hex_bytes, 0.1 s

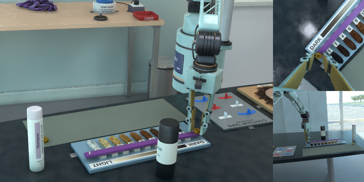R 277 781 1529, -1 100 0, -86 -1 51, 36. Camera 839, 2 39 92, 100 -5 0

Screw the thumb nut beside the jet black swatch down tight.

8008008008017FE817E67
